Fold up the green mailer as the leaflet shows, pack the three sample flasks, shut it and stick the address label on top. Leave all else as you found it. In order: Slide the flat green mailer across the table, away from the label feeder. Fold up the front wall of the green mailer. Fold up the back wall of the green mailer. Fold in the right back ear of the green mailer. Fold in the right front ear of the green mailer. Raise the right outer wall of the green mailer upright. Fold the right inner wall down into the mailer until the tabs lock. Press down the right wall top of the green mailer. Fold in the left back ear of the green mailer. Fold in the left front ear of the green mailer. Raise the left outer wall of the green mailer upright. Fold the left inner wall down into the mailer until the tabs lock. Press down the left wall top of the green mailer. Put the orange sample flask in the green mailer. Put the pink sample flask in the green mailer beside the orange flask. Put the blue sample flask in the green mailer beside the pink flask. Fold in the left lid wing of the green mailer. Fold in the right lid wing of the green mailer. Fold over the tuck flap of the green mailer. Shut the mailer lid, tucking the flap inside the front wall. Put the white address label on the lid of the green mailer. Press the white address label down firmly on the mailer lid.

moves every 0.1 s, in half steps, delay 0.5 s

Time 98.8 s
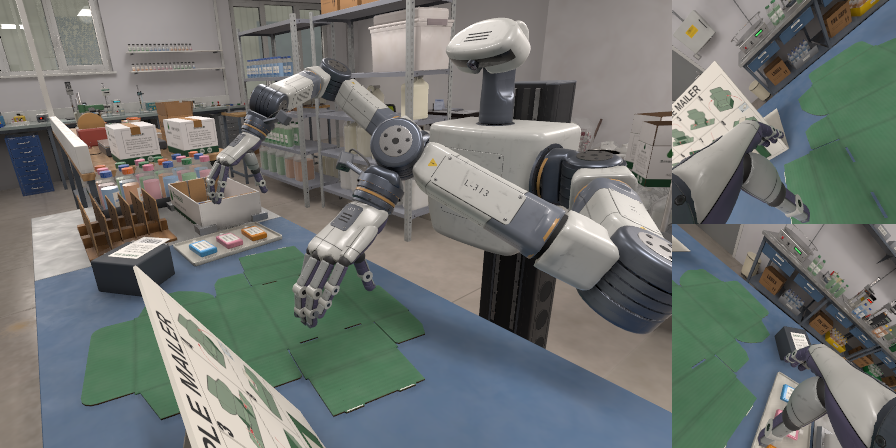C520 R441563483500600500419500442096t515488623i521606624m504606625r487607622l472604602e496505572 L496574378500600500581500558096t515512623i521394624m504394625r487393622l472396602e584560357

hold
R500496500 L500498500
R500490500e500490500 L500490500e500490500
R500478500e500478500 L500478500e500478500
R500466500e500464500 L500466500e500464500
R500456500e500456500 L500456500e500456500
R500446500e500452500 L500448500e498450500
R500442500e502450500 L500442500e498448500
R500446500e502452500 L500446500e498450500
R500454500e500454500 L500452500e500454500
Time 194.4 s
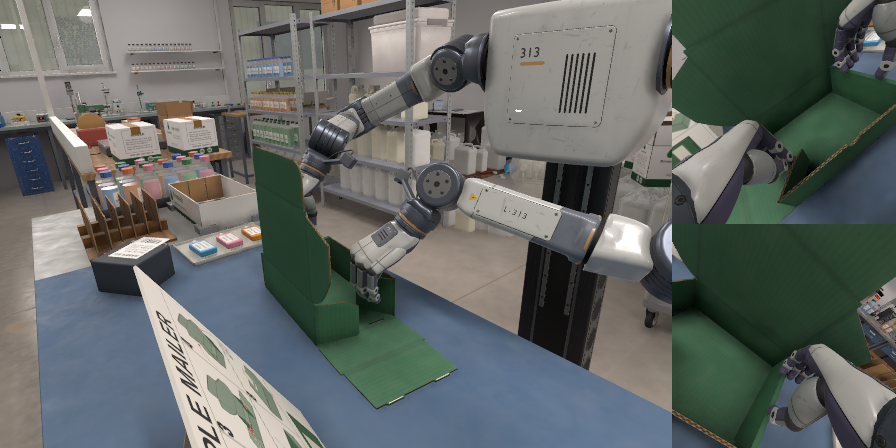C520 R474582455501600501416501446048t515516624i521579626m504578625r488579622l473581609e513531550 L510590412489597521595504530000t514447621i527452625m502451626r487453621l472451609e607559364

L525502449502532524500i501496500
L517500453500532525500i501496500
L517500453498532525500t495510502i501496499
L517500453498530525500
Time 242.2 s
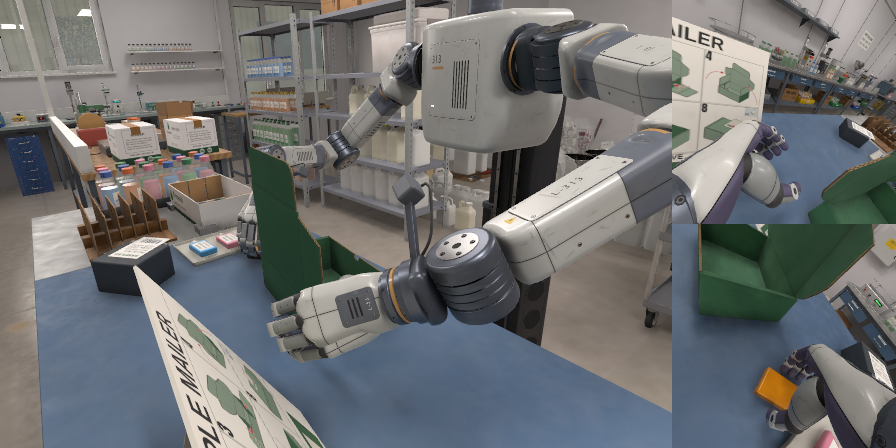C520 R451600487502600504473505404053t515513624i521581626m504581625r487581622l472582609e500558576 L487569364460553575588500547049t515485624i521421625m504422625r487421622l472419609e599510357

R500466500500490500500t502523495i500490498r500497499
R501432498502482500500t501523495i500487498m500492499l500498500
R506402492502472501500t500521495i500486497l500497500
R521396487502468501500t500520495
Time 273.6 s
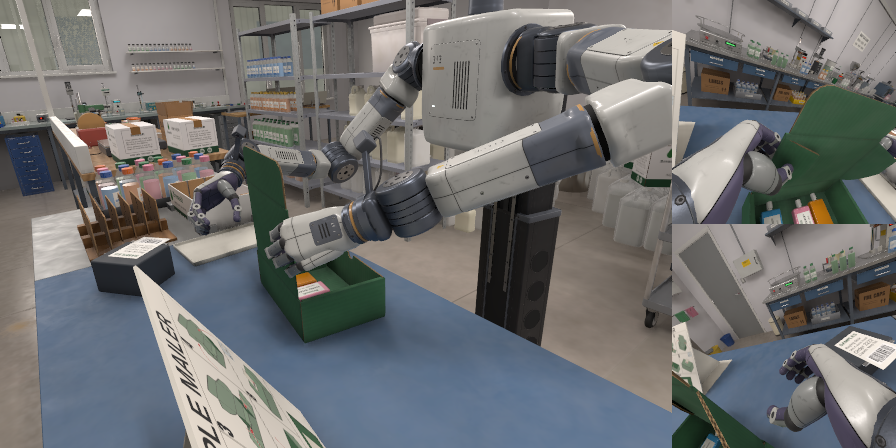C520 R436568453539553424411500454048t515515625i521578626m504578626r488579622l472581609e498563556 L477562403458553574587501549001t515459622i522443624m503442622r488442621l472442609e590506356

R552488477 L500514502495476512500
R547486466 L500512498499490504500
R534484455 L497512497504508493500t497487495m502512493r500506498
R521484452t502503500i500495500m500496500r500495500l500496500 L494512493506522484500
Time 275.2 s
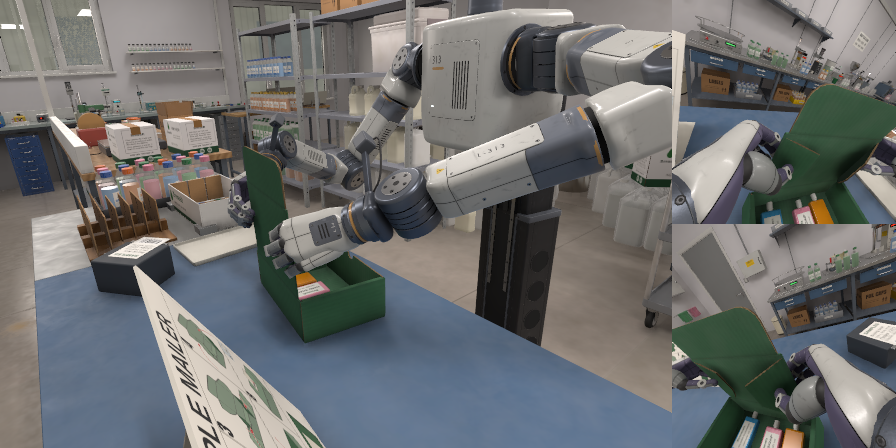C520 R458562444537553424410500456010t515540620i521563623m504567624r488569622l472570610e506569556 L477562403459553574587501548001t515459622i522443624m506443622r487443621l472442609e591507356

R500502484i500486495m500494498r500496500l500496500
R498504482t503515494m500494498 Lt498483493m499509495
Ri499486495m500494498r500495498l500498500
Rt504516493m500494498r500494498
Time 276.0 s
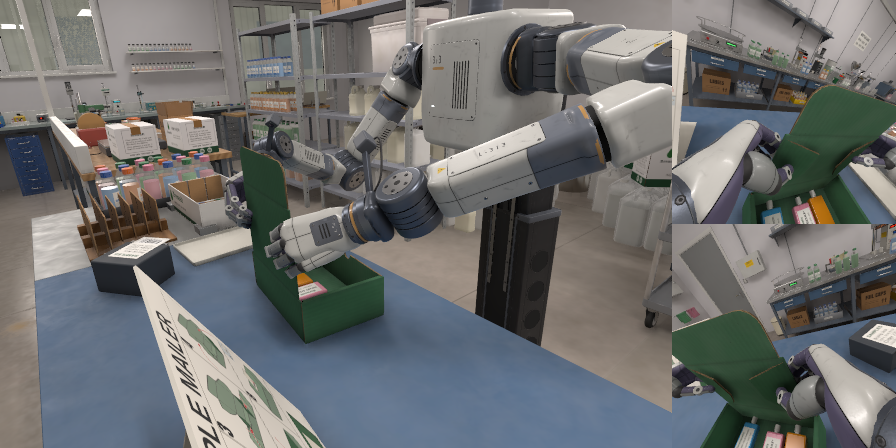C520 R456562441537553424410500456001t514543621i521558623m504559624r488560622l473560610e504569552 L478562403458553574587501549001t515459622i522443624m505443621r487443621l472442609e591507356

R495504479501486498500t502507498i501494498m500497499r500497499
R496504482t501502499i500498499m500499499r500499500l500500499
R502504493500494500500t500499500i499501500m500501500r500501500l500502500
R506504507t500498500i499503500m500503500r500503500l500504500
R500504518t501500500i500501500m500501500r500501500l500502501
R491504531t501498500i500502500m500502500r500502500l500503500
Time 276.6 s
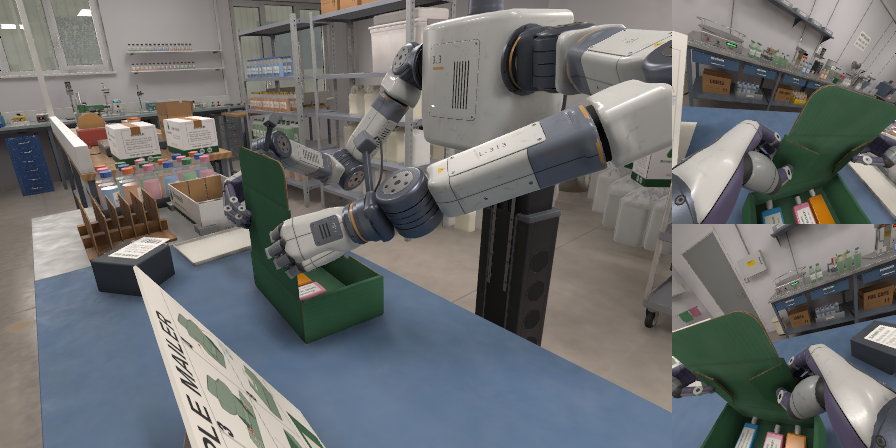C520 R456562441539553425411500454001t513542621i520558624m504559624r487559622l473559610e504568552 L478562403458553574587501549001t515460622i522443624m504443621r487443621l472442609e591507356

R479502542t501493500i500505500m500505500r500508500l500508500
R464486558504502509500t501487501i500510500m500509500r501508499l500511500
R452466567509506520500t502484502i501511500m501510500r501509498l500509500
R443450571513508530500t501490502i501504501m500505501r500504499l500505500 L494514501502500493500
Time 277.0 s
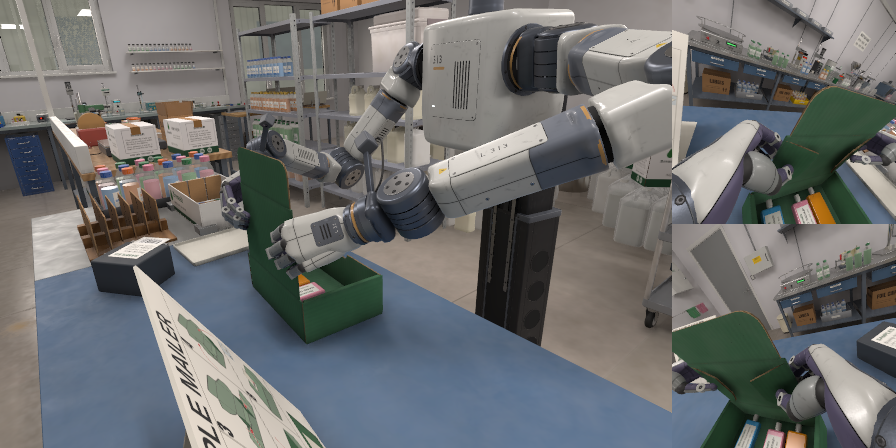C520 R456562440542553426413500450008t513539621i520562624m504562624r487562623l473561609e501567551 L478562403458553574587501549001t515460622i522443624m504444621r487444621l472442609e591507356

R439442564514510534500t501502502i501498501m500497501r500495500l500495500 L489514498505500488500
R441428530515510536500t500505501i500497501m500496501r500496500l500496500 L485514495508500484500
R446418490515510536500t500505500i500496500m500495500r500495500l500495500 L482514494511500479500
R454408453515510536500t500505500i500495500m500495500r500495500l500494500 L482514494511500479500
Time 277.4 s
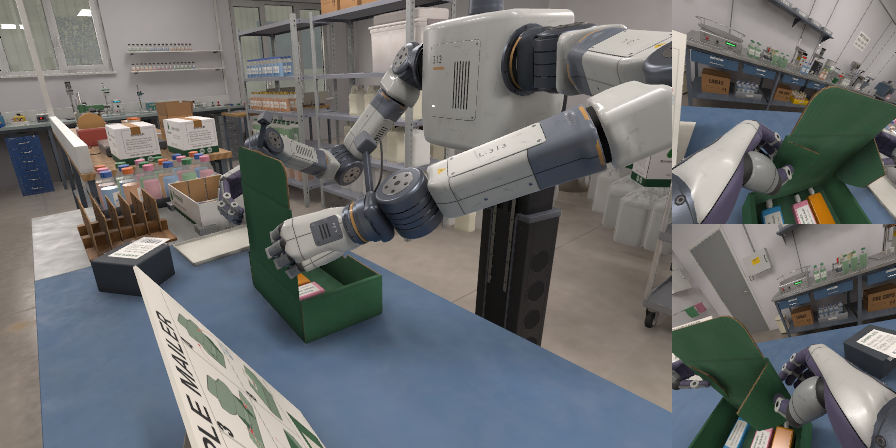C520 R452560450539556427413497451025t514529622i520569624m504569624r487570622l473571610e501566557 L478562403459553574587501548001t515460622i522443624m504444621r487444621l472442609e591507356

R458408438515510536500i500494500m500495500 L482514492511500479500
R466412428515510536500t500504500i500495500m500495500r500495500l500494500 L484514494509500479500
R475422422513510536500t500504500i500494500m500495500r500495500l500494500 L486514495508500482500t497482492i499510496r501503498
R495442411513510536500t500504500i500494500m500495500r500495500l500494499
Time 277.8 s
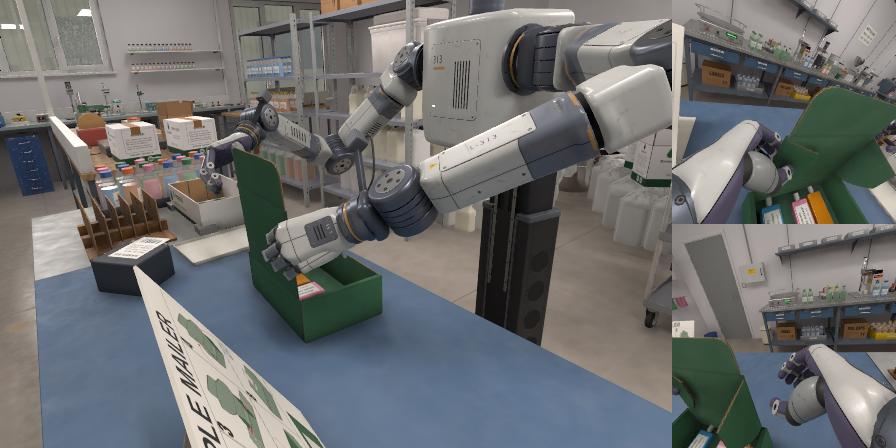C520 R440548459520569431412482456028t515526625i521570626m504569625r487568621l473569610e496559564 L476563402462552576587493548001t515460622i522444624m504444621r487444621l472442609e587502356

R518464401515510538500t500504500i500494500m500495500r500495500l500494499
R538486392515512538500t500505500i500494500m500495500r500495500l500494500 Lr500502499
R550500389515510536500t500505500i500494500m500495500r500495500e504488413
R556510390511510530500t500505500i500494500m500494500r500495500e503480419
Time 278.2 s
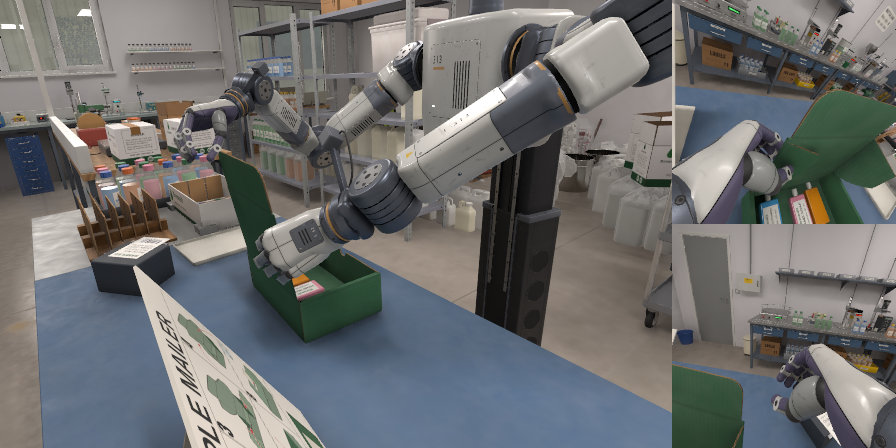C520 R432531448498578438416465459017t515531624i521564626m504563625r487562622l473562610e485550552 L473563401469551580586479547001t514460623i522444623m504444621r487443621l472442609e578491359

R555512392510508526500t500505500i500495500m500494500r500496500e511480417
R552516401506504517500t500501499i500497499m500499499e524492418
R551516412t500510497i500493498m500497499e527498426
R541516431t502520492i499488495m501495497e525498441
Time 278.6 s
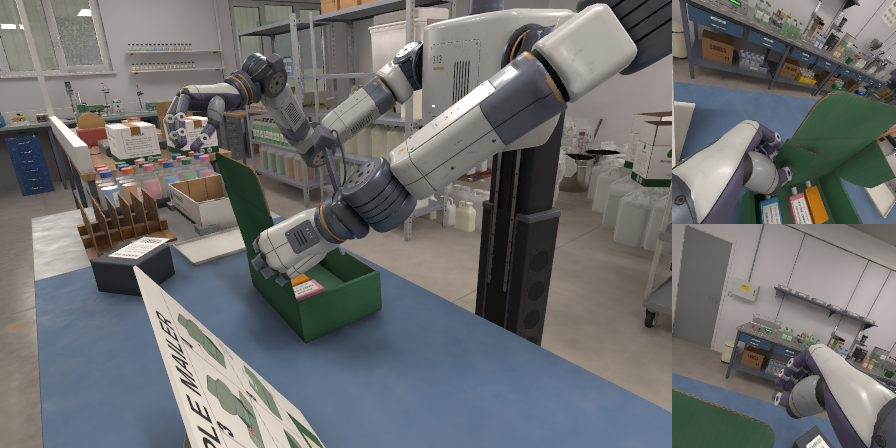C520 R435524429474580446424449460005t515537625i521556626m504557626r487556622l472554609e482546534 L473563400470551581585476546001t514461623i522444623m504444621r488443620l472442609e575488360

R533512447t502523491i499487495m501494498e522498454
R517508469t502512496i499492497m500497499e514498474
Rt501502500i499497499m499500500e506500490
Rt500500499i499497499
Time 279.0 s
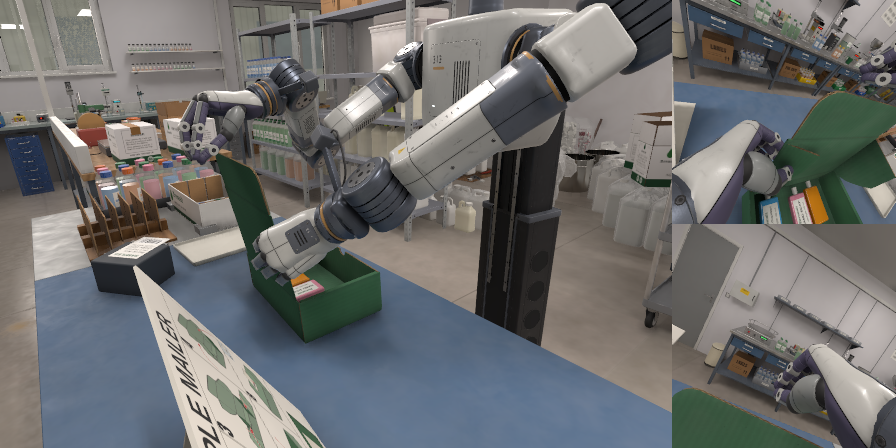C520 R446527409460579453430440460000t515540624i521551626m504552625r487551622l473553609e484543517 L473563400470551581585476547001t514461623i522444623m504444621r488443620l472442609e575488360

R496502501500500500500t500501499i500498499
Ri500497499
Rt500503499m501499500
R507504504
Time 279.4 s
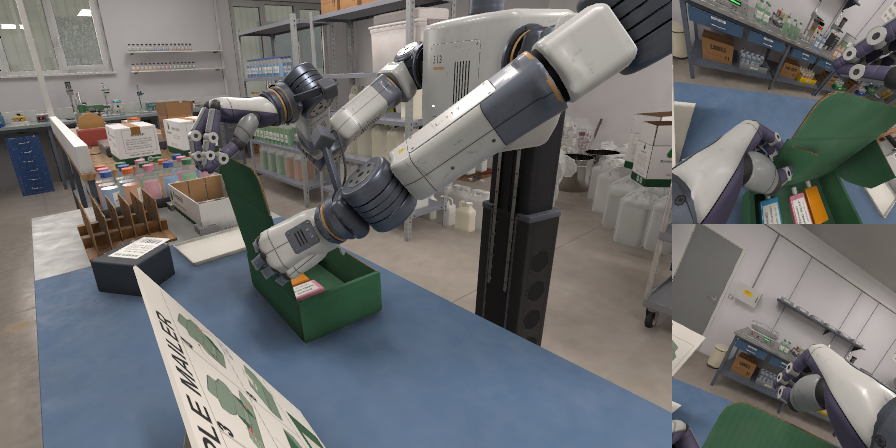C520 R452528400460578453431440460000t515544624i522552626m504550625r487551622l473553609e488542508 L473563401470551581585476547001t514461623i522444623m504444621r488443620l472442609e575488360

R522506513500496500500
R531508519
R529508520500496500500
R529508520t501503499
R531510519
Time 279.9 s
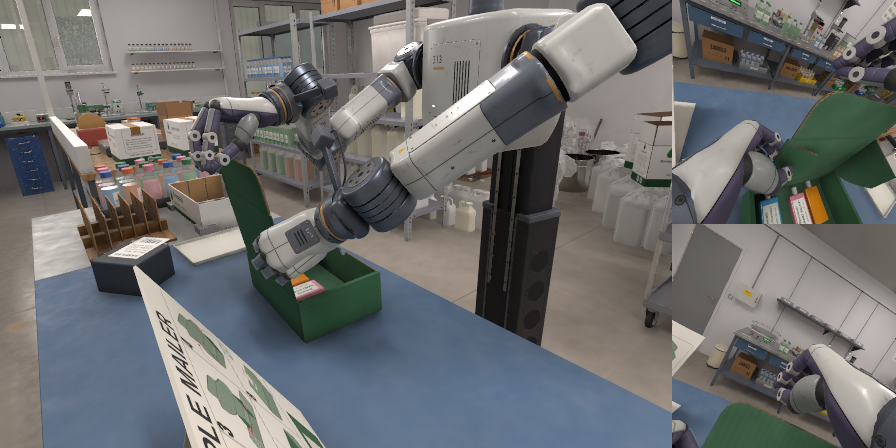C520 R452528400460578453431440460000t514542624i522552626m504550625r487551622l473553609e488542508 L473563401470551581585476547001t514461623i522444623m504444621r488443620l472442609e575488360

R536516522e506518515
R539524524e507522519 Lt498480491i499507497m501507496
R539534524e511528522
R536546522e516532523
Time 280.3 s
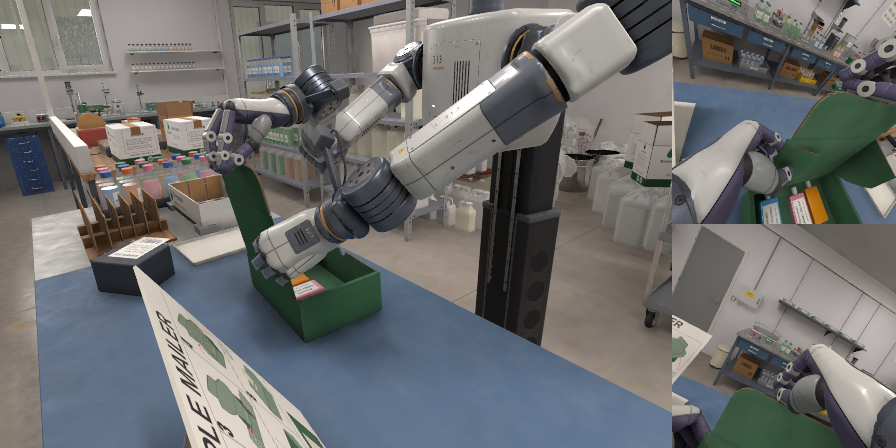C520 R457529403460578452432440459000t515543624i522552626m504550625r487551622l473553609e489545510 L473563401470551581585476547001t514461623i522445623m504444621r488443620l472442609e575488360

R530554522t499498500 Lt500479491i499505498m500507497
R522554522
R515546519
R510542514 Lt500478491
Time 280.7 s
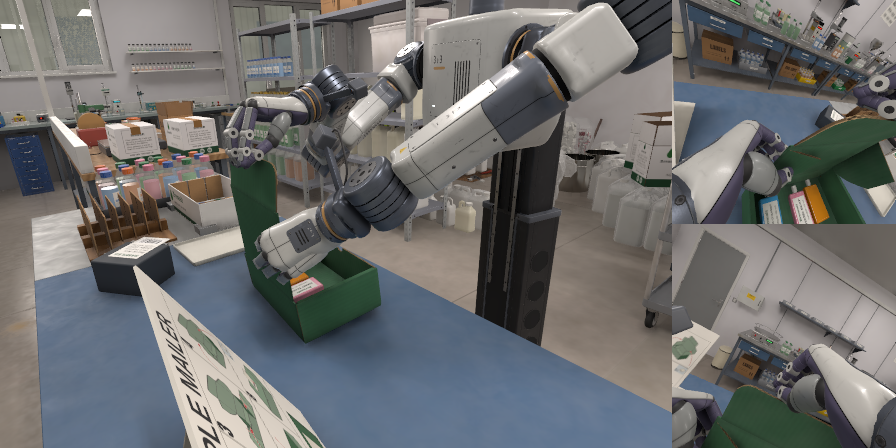C520 R465529407460578451432439459000t515546623i522553627m504551626r487551622l473553609e490548513 L473563401470551581585476546002t513462623i522447623m504444621r488442621l472442609e575488360

R506540509
R503540503 L498508499t501478491
R498534500501500498500t499499500i500498499m500500499l500501500 L496506499
R493518498501500496500t499495501i500501500m500502500r500503500l500503500 L496504499
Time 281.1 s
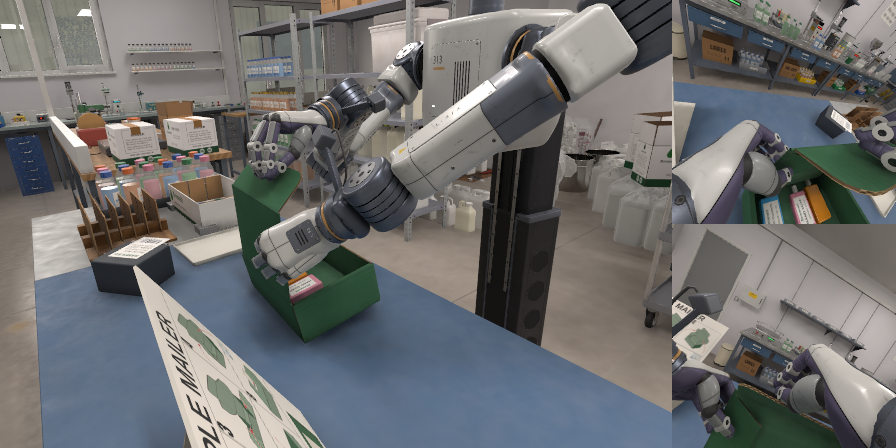C520 R472536412461578452432440458000t515544623i522553626m504551625r487551622l473553609e493554518 L473563401470551581585476546002t513462623i521446623m505444621r488441621l472442609e575488360

R489506498501498494500t499488501i501507500m500507500r500508500l500505500 L495502503499496502500t500489496i500503499m500504498r500502499
R489502498499498494500t499486502i501507500m500507500r500507500l500505499 L488502511494492508500t500501500i500501500m500501500r501500500
R491502498499496494500t499482503i499508500m500509500r500508500l500505500 L489502513492492510500t500502500i500498500m500498500r500498500l500498500
R493502496499496494500t499481503i499505499l500507500 L496500509496494507500
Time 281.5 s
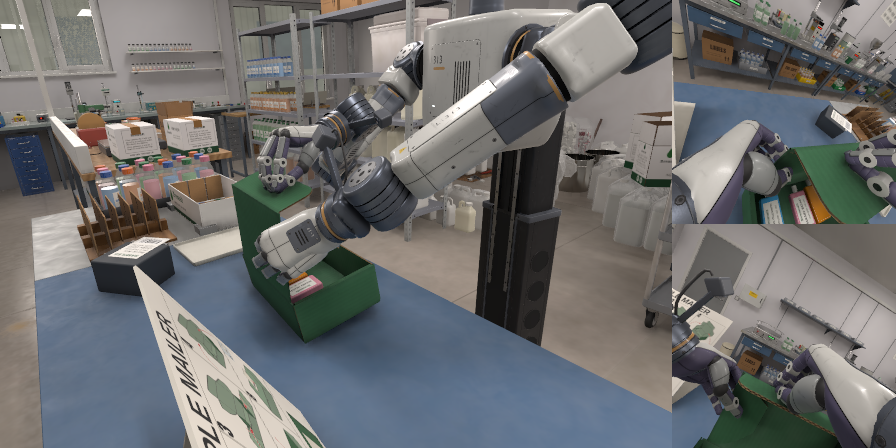C520 R474542414460578451432439459000t515545622i522553626m504551625r487551622l473553609e495558521 L473563401470551581585476546002t513462623i521446623m505444621r488441621l472442609e575488360

R492504494t500479503i499505499m500506500r500506500l500508500 L505500497t501499500r500498500l500498500
R492506494499498494500t500480503l500507500 L513498487t501501499i500497500m500496500r500496500l500496500
R493506496501498494500t501478503i499505500m500505500r500506500l500507500 L519500477t502508500i500492501m500493502r500492500l500491500
R495506497501498494500t501480503 L526500469t503509500i500490502m499493503r500493501l500491500
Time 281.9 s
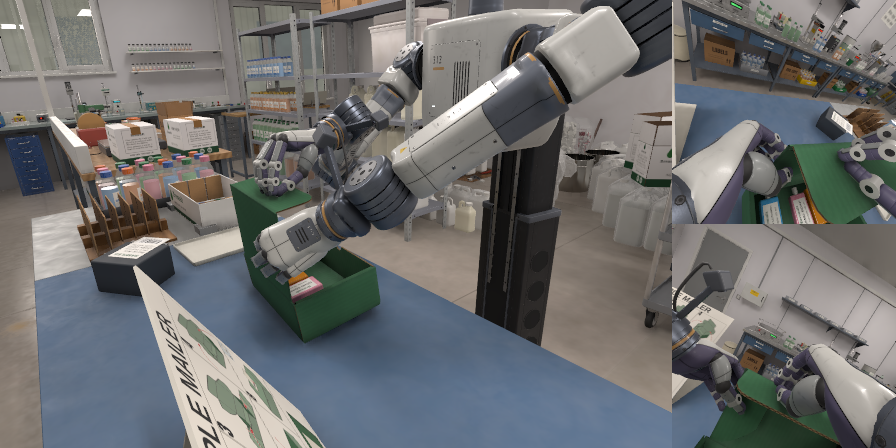C520 R473543414463579451431441458000t515543621i523559626m504557625r487558622l473557609e495558522 L472563401468552579585478549003t513463623i521446623m505444621r488441621l472442609e576490359

R497506497499498494500t502480502i499504500m500505500r500505500l500505500 L530500460t503511501i500489502m499491503r500492501l500490500
R497508497499496494500t502483501e496498507 L535500450t503508501i500492501
R497508497499496494500t502484500i500505500m500505500r500505500l500505500e494496508 L539502458495504505500t501496500i499500500m500499501r500504500l501503500
R495506497499498494500t501489500 L539508482485508514500t501486498i499506499m500503500
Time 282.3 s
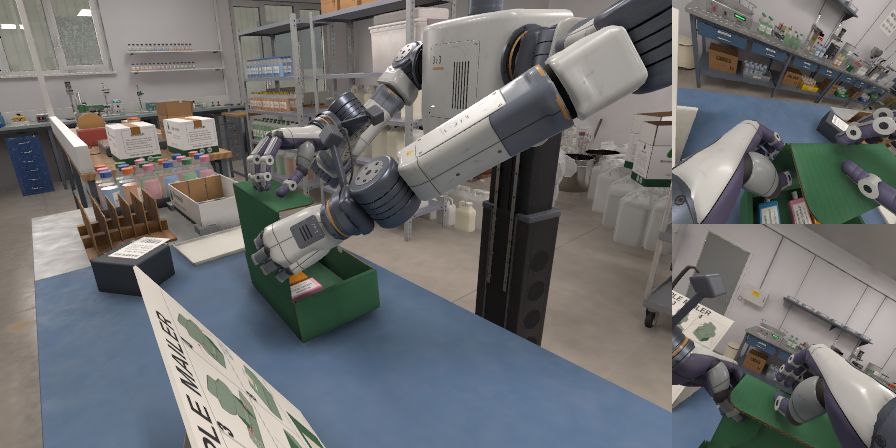C520 R472542414466579449430442458018t514532622i522565625m504564625r487564622l473566609e495558522 L473563402464552577584482551010t512467623i521443623m505441621r488439621l472439609e579493358

R497506497499498494500t501490500i500505500m500505500r500505500l500505500 L539514507478510520500t499493500i500504500m500503500r500504500
Rt501494500 L537514516475512523500t499500500i500499500m500500501r500501500l500502500
R497506497499498496500t501493500i500505500m500505500r500505500l500505500 L537514516473512523500t500491498i500504499m500503499
R498506499499498494500t500496500 L534512514473512525500t500500501i500501500m500502500
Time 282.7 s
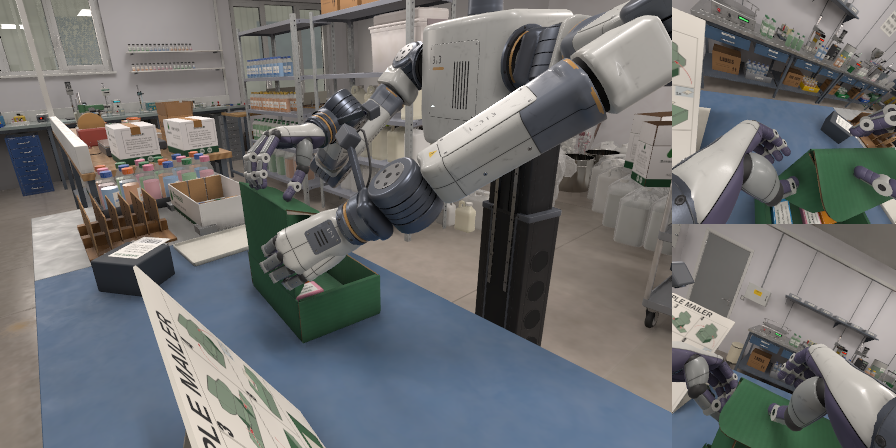C520 R472542414470580448429445457039t515516625i521570626m504570625r487570622l473572609e494557522 L479562395464552577584482551034t515480624i521431625m504431625r488429622l472427609e585491357

R496506499497498495500t500495499i500505500m500505500r500505500l500505500 L534512514475510524500t501494499i500503500
R498504499497498497500t500497499 L534512512476510522500t500504501i500497501m500499501
R497504497499498496500t499495499i500505500m500505500r500505500l500503500 L529512511478510520500i500499501m500500501
R497504497499498496500t499496500l500503500 L526512514480510519500
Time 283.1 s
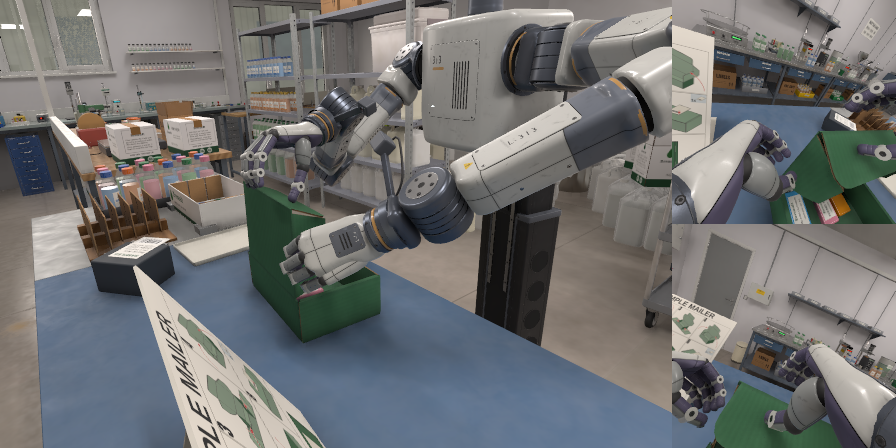C520 R472541413474580446428447456052t516508625i521575626m504575625r487576622l473578609e493557523 L486564394462557573588498547023t515471624i521434625m504433625r488434622l473432609e597499356

Rt499497500 L527516516481508517500m500501500
R498506499497500497500t499499500 L525520521483506516500
Rt499500500 L524530531485506514500
R498506499t499501501 L520542542487506513500
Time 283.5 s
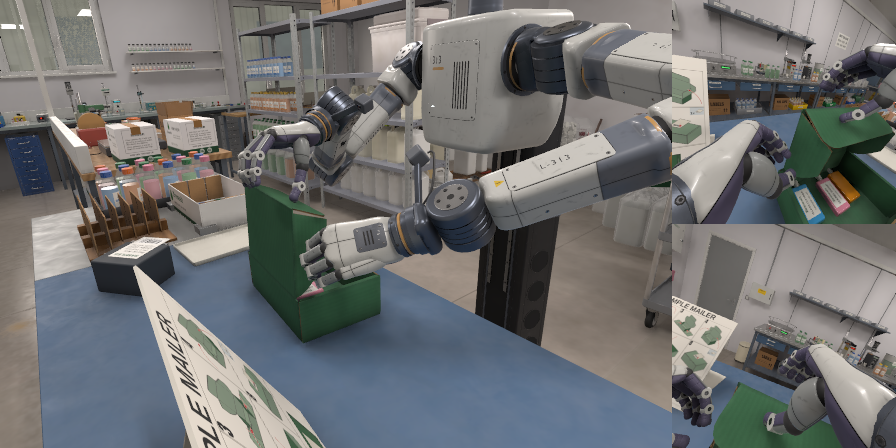C520 R472541414477580445427449455060t516506624i521581626m504580625r487581622l473583609e493557524 L493567396458563565590520539017t516467623i521436625m504435625r488434622l473433609e609511357

L513544544
Rt499501501 L504538536
Rt499500500 L499522521
Rt499500500
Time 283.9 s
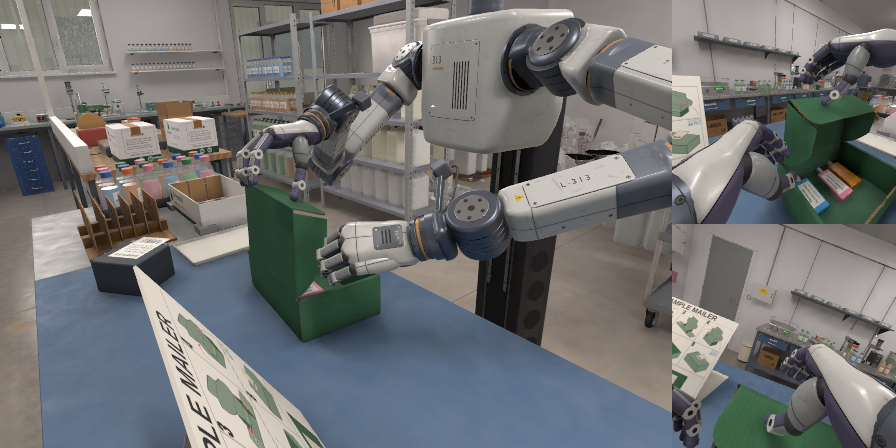C520 R472541413480580444426450455064t516505624i521584626m504584625r487584622l473586609e493556524 L498569399454567558589536530020t515470624i521435626m504435626r488434622l473433609e617520360

L500504500
hold
hold
Rt499499499
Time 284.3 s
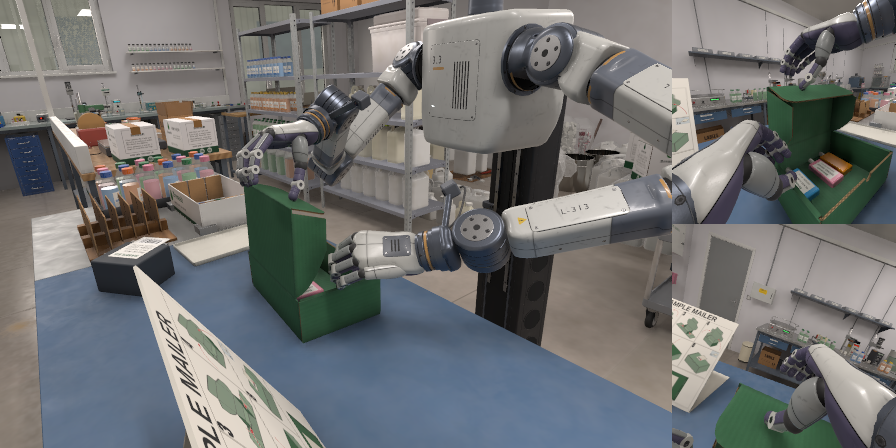C520 R472541414480580444426450455061t515508625i521584626m504584625r487584622l473586609e493557524 L501577407451567555587543525020t515470624i521435626m504435626r488434622l473433609e621532366

L500510502500502500500
R502508500 L503520503
R519518512502500500500t498497500 L503524503500502500500
R541530525503500497500 L502520500
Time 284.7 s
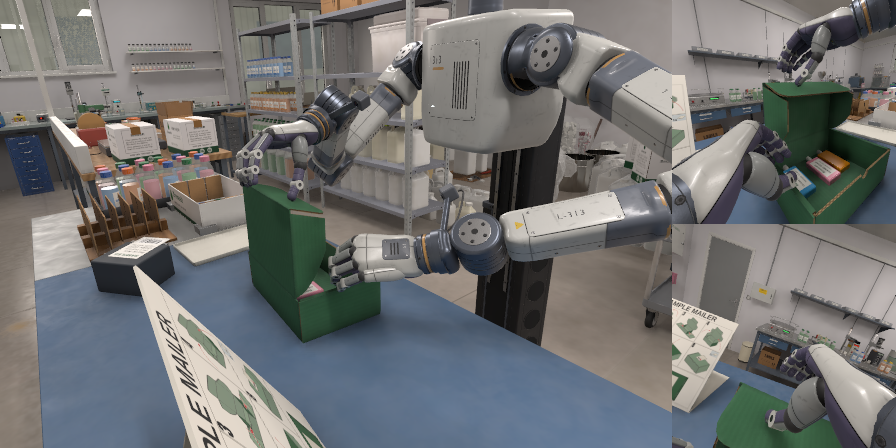C520 R472541413480580444426450455059t515510625i521584626m504584625r487584622l473586609e493557524 L501578408451567556587542525020t515470624i521435626m504435626r488434622l473433609e621533366

R553538535503502495500 L500514500t498502501
R554544536503502495500t498495500 Lt496505502
R553552533503502495500e530532532 Lt495507502
R553562531t498496500e532532538 Lt494508502
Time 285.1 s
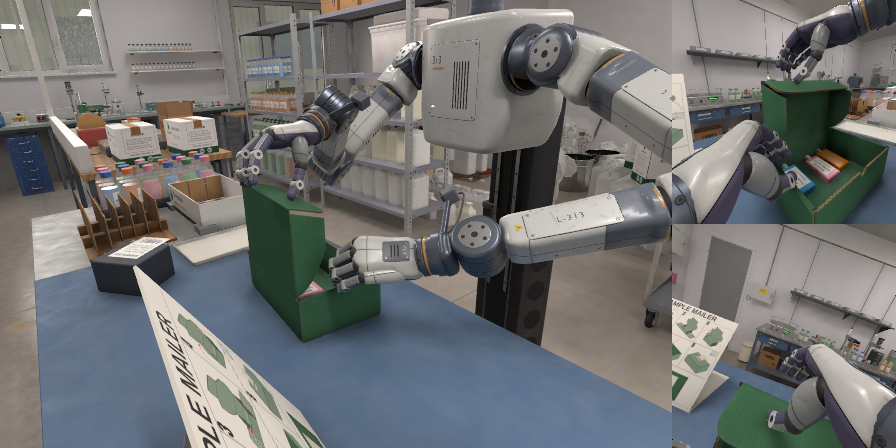C520 R472541414480580444426450455058t515511624i521584626m504584625r487584622l473586609e493557524 L502580409451567556587543525020t515470624i521435626m504435626r488434622l473433609e621534367

R545566526503500497500 Lt494509502
R539568524t499499500 Lt493510502
R529564518 Lt492511502
R519558512500500500500 Lt492512502
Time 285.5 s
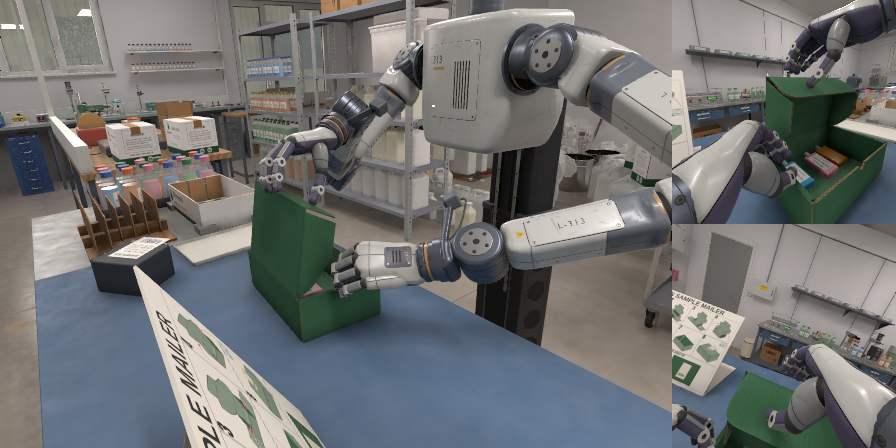C520 R481546419482581445424453455059t515510624i521584626m504584625r487584622l473586609e498562528 L502581409451567556587543524015t519466623i521435626m504435626r488434622l473433609e621535367

R512550507499500502500t499500501 Lt491513501
R507542504 Lt491514501
R502528501t500502500l500497500 Lt490514501
Rt501508500i500497500m500499500l500495500 Lt490515501
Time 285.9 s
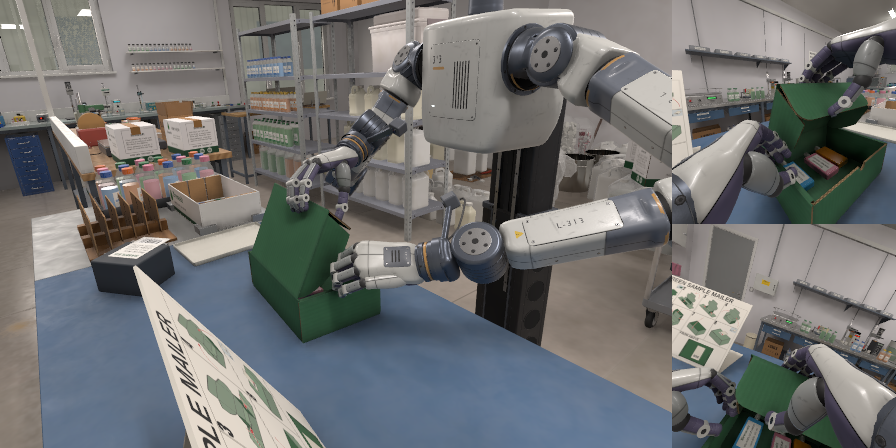C520 R491558425483583446423455455062t515508624i521585626m504584625r487584622l473586609e504568535 L502581409452567556587543524016t518466624i521435626m504435626r488434622l473433609e621535367

Rt501510500m500498500 Li501499500
Lt490516502
R498506499500502500500m500497500r500498500 Lt489517502
Ri500497500
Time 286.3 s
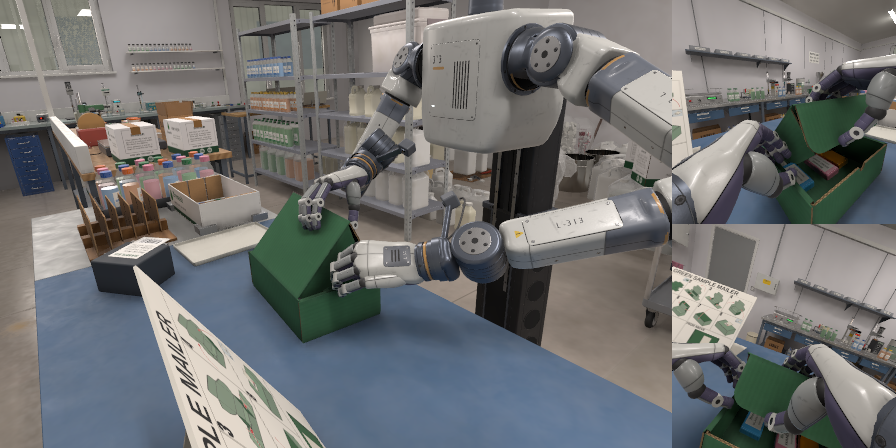C520 R495567427482582446424454455064t514506625i521584626m504584625r487585622l473586609e509572541 L502581409451567556587543524017t517467624i521436626m504435626r488434622l473433609e621535367

Rm500497500 Lt489518502
R495504497 Lt489518501i500499500
R498512499501502506500t500503500i500499500m500499500r500499500
R500524498502506516500t500501500i500501500m500501500r500501500l500501500e511508504 Lt488519501
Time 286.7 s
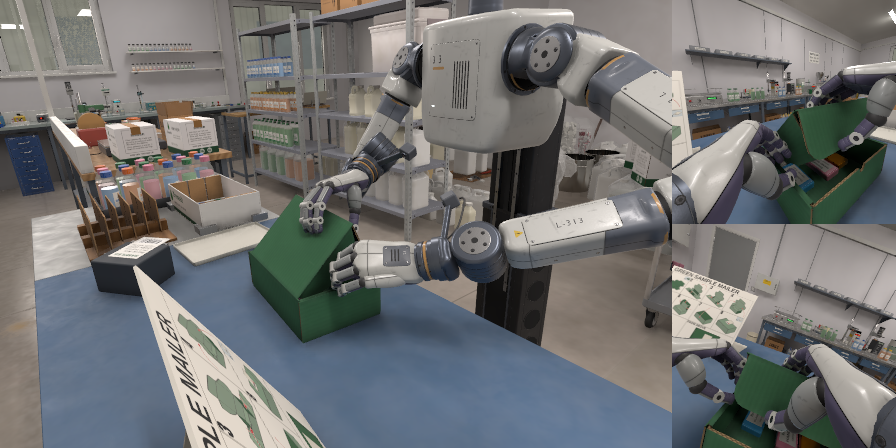C520 R495568428482582446424453455060t515509625i521583626m504585625r487585622l473583609e509572541 L502581409451567557587543524017t517468623i521436625m504435626r488434622l473433609e621535367

R504536499501508522500t500498500i500503500m500503500r500503500l500502500e520512506
R506538499502510524500t499496500i500505500m500504500r500505500l500503500e524514505 Lt488520501
R506534499t499499500i500501500m500501500r500501500l500501500
R504528499504504501500 Lt488521501i500498500
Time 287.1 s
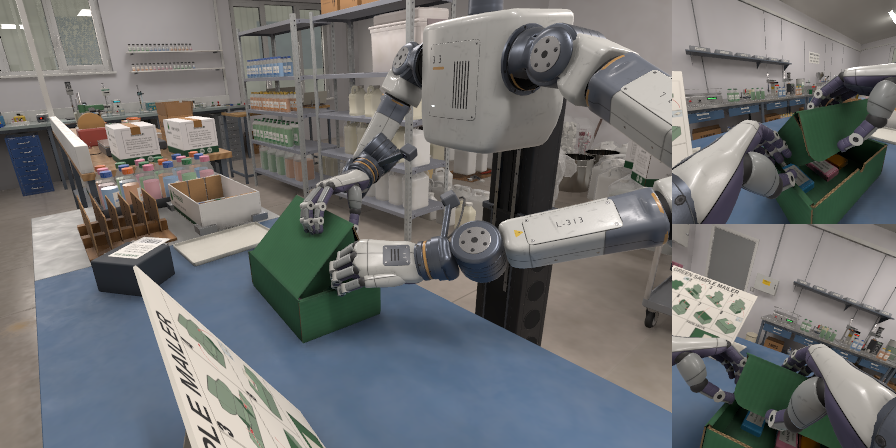C520 R495568428482582445424453455058t515510625i521582626m504584625r487585622l473582609e510573541 L502581409451567557587543524018t516468624i521436625m504435626r488434622l473433609e621535367

R502522500509502487500t500508500i499496500m499497500r500493500 L501510496
R502520501515502478500r500499500 L499506496t487522501i500496501
R502522500522502470500l499499500 L502494489t487523501i500494502
R502526500527502465500t500505500r500498500 L508480482t487523501i501491503
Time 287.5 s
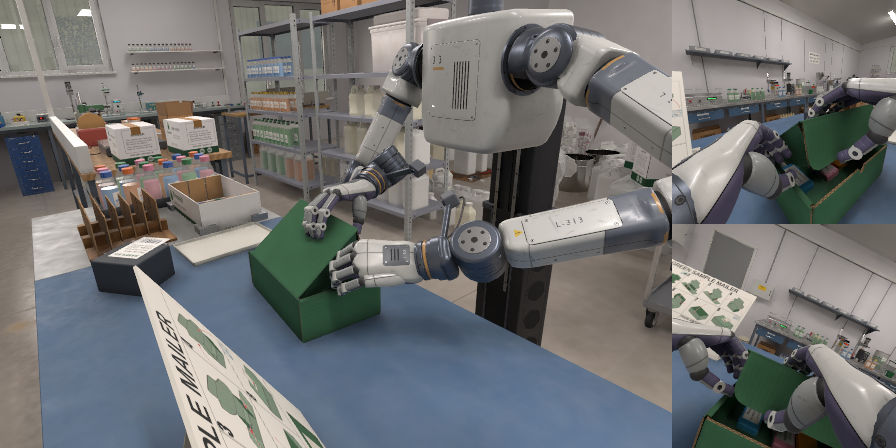C520 R496572428469579447429444458064t516507625i521586626m505587625r487588622l473585609e513574542 L502581409451567557587543524018t516469624i521436625m504435626r488434622l473433609e621535367

R504530501531502466500t500502500i500498500m500498500r500499500 L514462466t487522500i501489503
R514530505532504472500t500498500i500501500m500499500l501501500e496492456 L517446451t495508500i501490502
R518528508533506482500t500496500i500503500m500501500r500502500l501502500 L517448451t507487500i501497500
R518524508529504491500t500494500i500505500m500503500r500504500 L511468471t510482500i500503499
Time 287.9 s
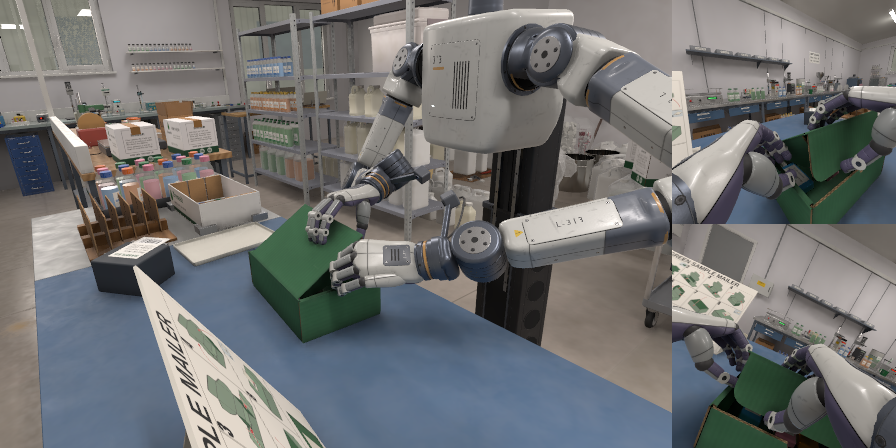C520 R497575429471582451426448457064t516508625i521586626m504588625r487589621l473585609e514575541 L502581409451567557587543525015t516468624i520441624m504435626r488434622l473433609e621535367

R513520503520502497500t500498500i500502500m500499500r500501500 Lt509485499
R507520502512502499500t500497500i500503500m500500501r500502500l500502500 Lt505492499i500503499
R502518500t500494500i500505500m500502501r500503500l500506499
R500516500
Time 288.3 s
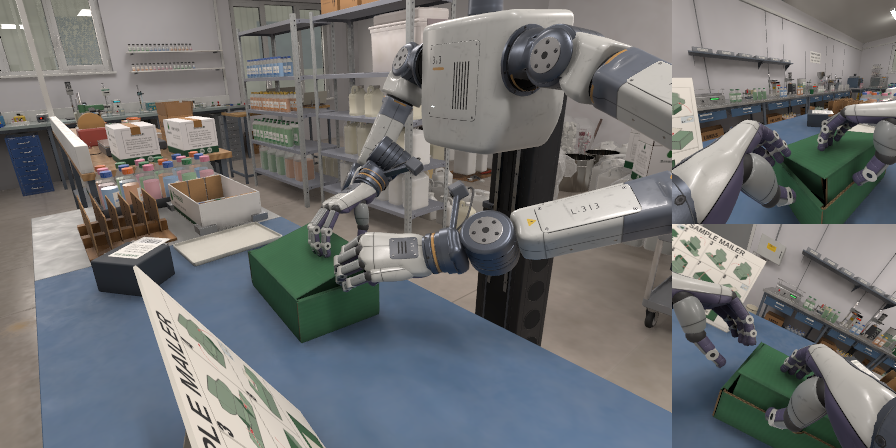C520 R499580430488594467417472451060t516511625i521584626m504589625r487588621l473585609e514574534 L504575403452567556587542525042t504490625i521432627m504435626r488434622l473433609e624527365

hold
Rm500502501l499503499
Rm500502501
Rt499499500
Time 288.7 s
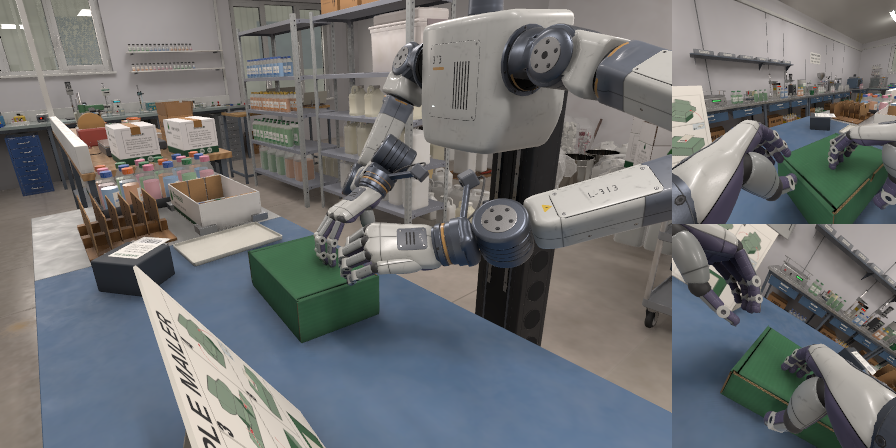C520 R502584431491598481415482450068t516507625i521588626m504593625r487591621l473587609e514574529 L506571399452567556587542524023t514473625i521435625m504435626r488434622l473433609e625522363

R498510500
hold
hold
Rm499501501 L497502497
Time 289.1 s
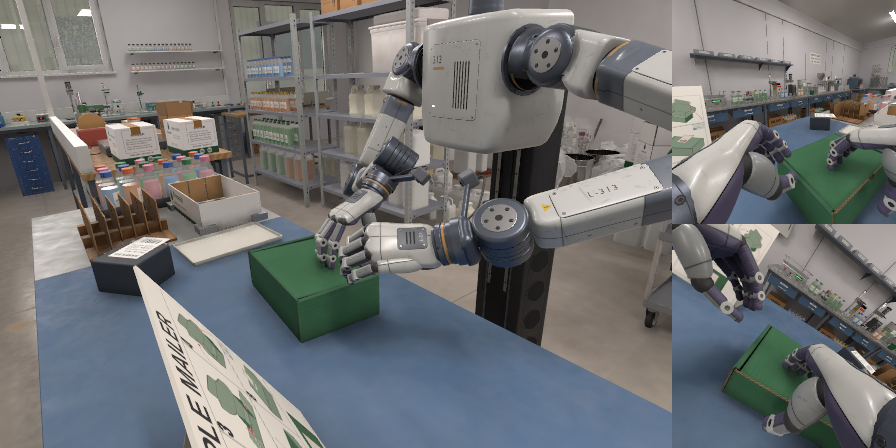C520 R502584431490598482415482450077t516501625i521593626m504594625r487594621l473593608e515574529 L506570400452567556587543524021t515471624i521435625m504435626r488434622l473433609e625522363

hold
hold
hold
R496488499
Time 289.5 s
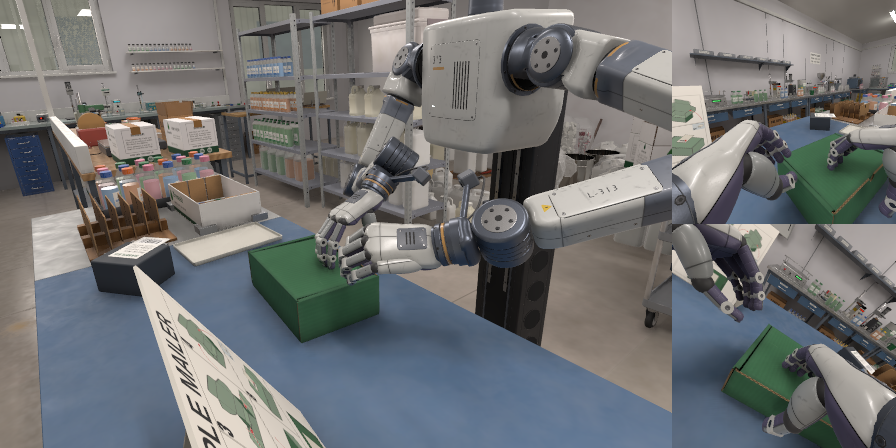C520 R503584431490598482415482450079t515500625i521593626m504595625r487594621l472595607e515574529 L506571399452567556587543524021t515471624i521435625m504435626r488434622l473433609e625522363

R489466498501502498500t500503500i500495500m500494501r500494500l500497501
R467440508499502504500t500509500i500489500m500488500r500488500l500491502
R442432524495500512500t500509500i500489500r500488500l500488502e456478513
R420444544490498519500t500509500i500489500m500488500r500488500l500486501e447478552
R408466555489496521500t500508500i500489500m500488500r500488500l500488500e452482583
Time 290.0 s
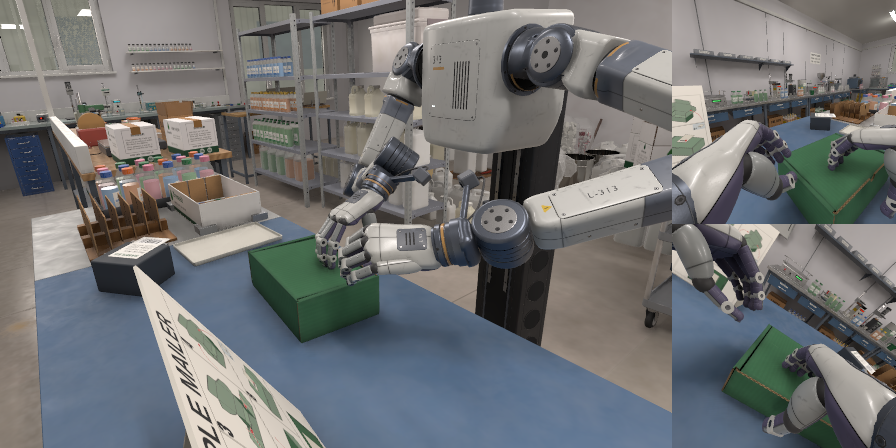C520 R503584431490598482415482450079t515500625i521593626m504595625r487594621l472595607e515574529 L506571399452567556587543524021t515471624i521435625m504435626r488434622l473433609e625522363

R402488562487494522500t500508500i500489500m500488500r500495500l500491500e464484607
R404500562486492520500t500509500i500494500m500494500r500495500l500496500e471480618 L498500500498502500500t500506500i500494500m500493500r500494500l500493500
R412504560486492520500t500502500m500499500r500497500l500498500e480478614 L495500503494510499500t500513500i500487500m500487500r500490500l500488500
R418504554486492518500t501507498i500495499m500496499e488476604 L491498504487520499500r500489500l500489500
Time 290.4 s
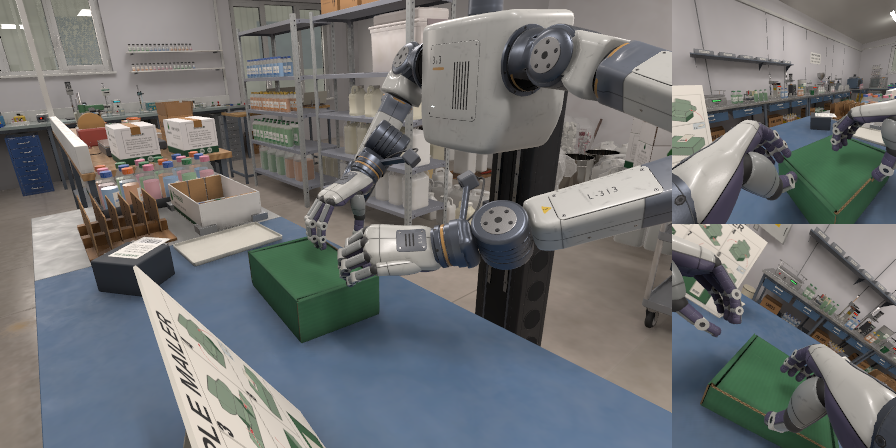C520 R495574434485597480416477451060t515508625i521582626m504584625r487582621l473584609e511572528 L505571399452567556587543524021t515471624i521435625m504435626r488434622l473433609e625522363

R418504554486492518500t500505500i500499500m500498500e493474598 L485498506483526498500
R409506559486494520500t500509498i500496499m500498499e497468597 L484498504481530496500e459478483
R404506564485494522500t500501500i500502500m500501500 L483498506478532495500l500499500e460486487
R403506566485492522500 L483498508478534495500e456488488
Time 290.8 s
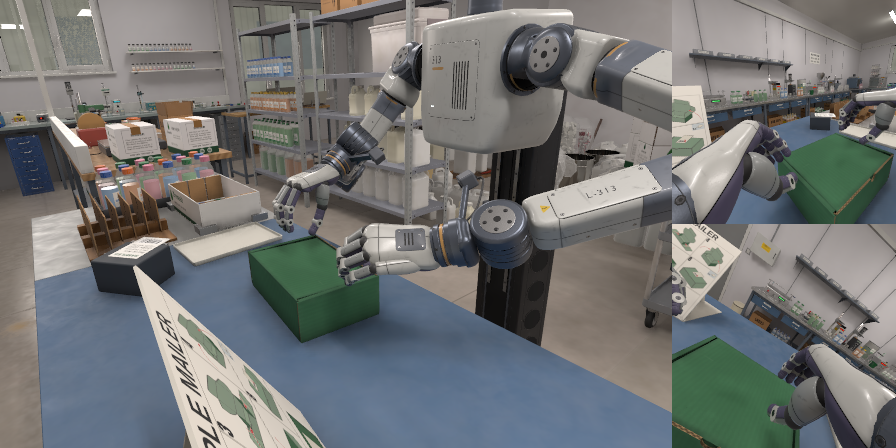C520 R476571445473592471422462450038t515518625i521571626m504572626r487573622l473573609e503568547 L505571399452567556587543523027t515474624i521432625m504432626r488431622l472429609e625522363

R402504564485490522500t500498501m500500501 L481498509479534497500e456494490
R402506564485492522500 L481498509479534497500
R402506562483492523500 L481498509479532497500
R404506562482492521500 L481496509479532497500
